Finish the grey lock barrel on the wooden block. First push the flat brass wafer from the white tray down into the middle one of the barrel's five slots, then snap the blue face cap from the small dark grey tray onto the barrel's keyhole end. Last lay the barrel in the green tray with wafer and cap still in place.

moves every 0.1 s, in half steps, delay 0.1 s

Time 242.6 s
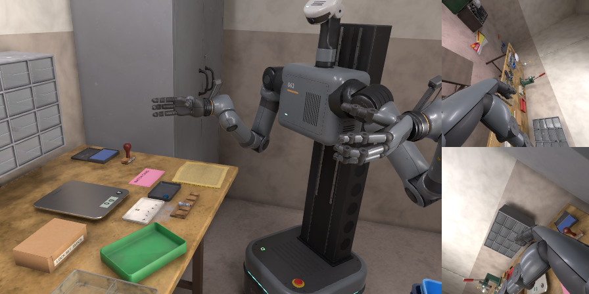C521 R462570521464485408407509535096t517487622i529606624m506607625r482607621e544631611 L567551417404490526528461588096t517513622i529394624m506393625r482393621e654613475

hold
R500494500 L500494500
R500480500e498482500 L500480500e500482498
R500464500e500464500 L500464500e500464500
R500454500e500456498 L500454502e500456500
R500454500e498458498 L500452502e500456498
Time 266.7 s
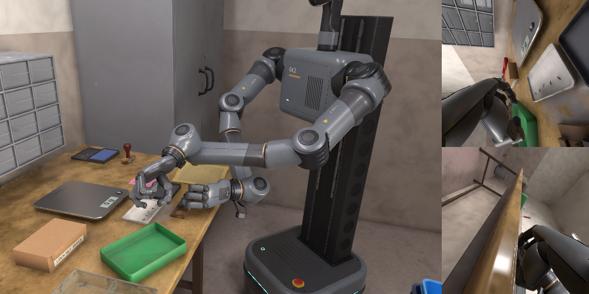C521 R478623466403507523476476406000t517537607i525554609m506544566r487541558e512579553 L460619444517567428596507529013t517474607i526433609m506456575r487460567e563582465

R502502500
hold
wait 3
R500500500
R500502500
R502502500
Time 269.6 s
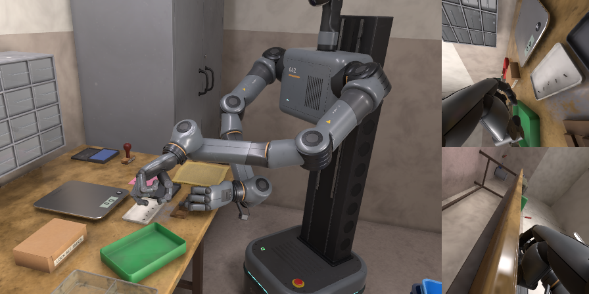C521 R480625465403511523475476406000t518539606i524552608m506545565r487542558e512580553 L462616442515572432596506528009t517471607i525436609m506456575r487460567e566582462

R518474520494494476500t500503499i500497498m500500502r500500501 L524454482532504506500t500501501m500500501r500500501
R518468532492492472500m500501500 L528464490532506506500t499503502m500500501r500500501
R514466540492490470500t500501500i500499500m500500499r500500499 L532472496532506506500t501499499i500504498r500500499
R508470546492488470500i500499500 L536482504532504504500t502487494i499513493m500500497r500500497
R501476554492486470500m500500501r500500501e447476579 L536494514532504504500t500500501i500499501m500501500r500500501
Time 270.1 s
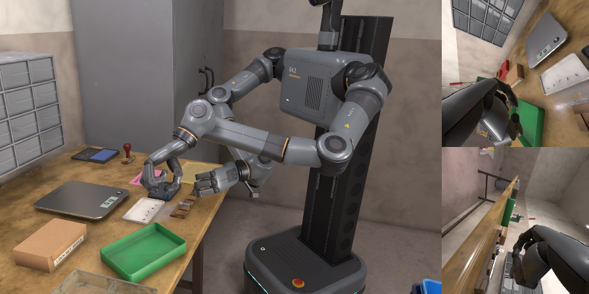C521 R485618471407535514476476406000t517540607i524551608m506545567r487542559e499575564 L468606439508590457597503524002t517467607i525442608m506456575r487460567e575582454

R493480560492486470500t500501499e449472591 L534502524532504506500m500500501r500500501
R489482564492486470500e457472598 L528512542532504506500
R487486566492486470500m500500501e467472604 L521522560532506504500i500497501
R485484566492486472500r500499501e475468608 L511534572528504504500
R485486564494484472500e483462610 L505542576524504504500
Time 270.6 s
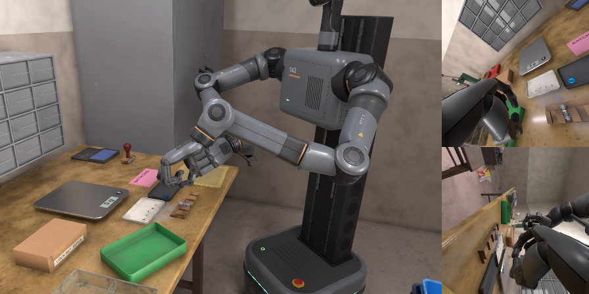C521 R484613487420560498483474405000t517539607i524551608m506544568r487542560e487568590 L477608449502599486598501520002t517467607i525441609m506456575r487460567e585588453

R481488556492484470500 L501546560516502502500
R477492550492486470500 L500546540512502502500
R472498542494488470500 L500540520
R470502534494486468500 L500532506
R468502528492486468500 L500518498
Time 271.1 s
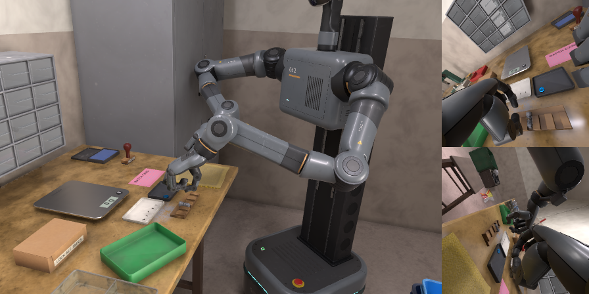C521 R479611502441579483489471405000t517539607i524551608m506544568r487541561e486558618 L477620464500600500598500518002t517467608i525440609m506456575r487460567e588595458

R464502526492488470500
R464504528492488468500
R466502526492486468500
R466504526494486470500
R466504526494488470500
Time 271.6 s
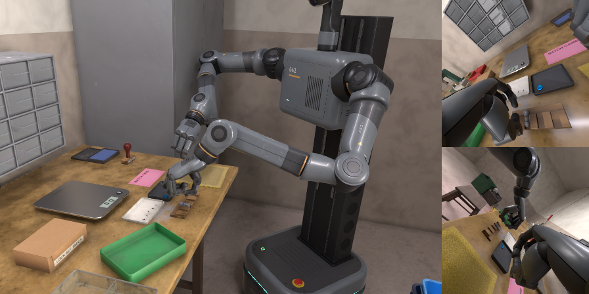C521 R471612509470591470491466406000t517539607i524551608m506544568r487541561e490550632 L477622463500600500598500518002t517467608i525440609m506456575r487460567e588596459

R472502522494490474500
R476502518494490478500
R482502512496492484500
R488500508498496490500
R494500504498498494500
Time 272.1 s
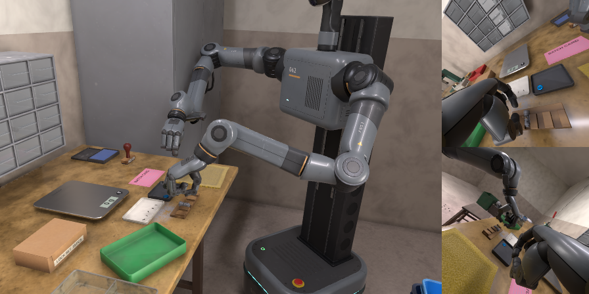C521 R465613515495593463493463407000t517539607i524551608m506544568r487541561e490542633 L477622463500600500598500518002t517467608i525440609m506456575r487460567e588596459

hold
hold
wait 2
L504502504t500498500
L508504506t500496499i500502499m500500499r500500499
L510506508t500497500i500502500m500500499r500500501
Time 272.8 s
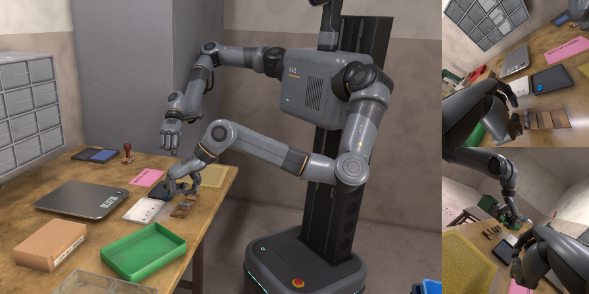C521 R464613515497593462493462408000t517539607i524551608m506544568r487541561e490542633 L477622464500600500598500518002t517467608i525440609m506456575r487460567e589596459

L510508510t500496500i500504500m500501500r500500501
L506508508i500504500m500500501
L502508502t500497500i500505500
L500506500t500497500i500505500e502496496
Lt500496500i500504500
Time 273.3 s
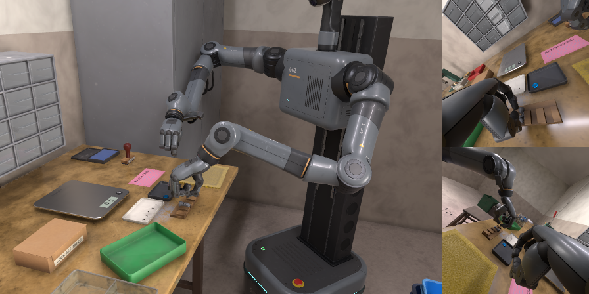C521 R464613515497593462493462408000t517539607i524551608m506544568r487541561e490542633 L479624465500600500598500518000t517462608i525446609m506456575r487460567e591598459

Lt500500499i500501500r500500499
Lt501497498i500504498m500500498r500500498
Li500503499m500500497r500500497
L500502500t500498499i500502499m500500497r500500497
Lm500500497r500500497
L502504500m500500497
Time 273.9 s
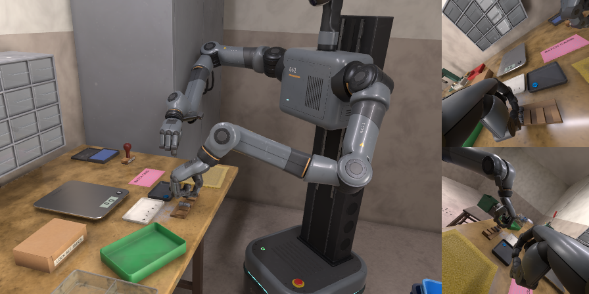C521 R464613515497593462493462408000t517539607i524551608m506544568r487541561e490542633 L479625465500600500598500518000t517460607i524449609m506456573r487460564e591597459

L502504500m500500497r500499498
L500504500
L500506500
hold
L500504500
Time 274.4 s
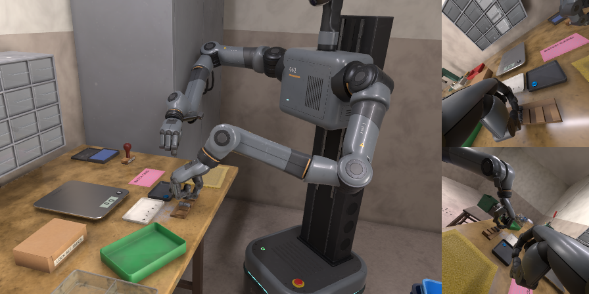C521 R464613515497593462493462408000t517539607i524551608m506544568r487541561e490542633 L479626465500600500598500518000t517460607i524449609m506456569r487459562e591597459

L500504500
L500504500
L500500500
hold
hold
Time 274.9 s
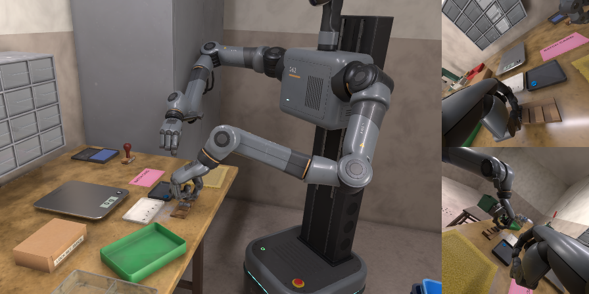C521 R464613515497593462493462408000t517539607i524551608m506544568r487541561e490542633 L479627465500600500598500518000t517460607i524449608m506456569r487459561e591597459

hold
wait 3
L500498498
hold
L500500500i500501499
L500504500
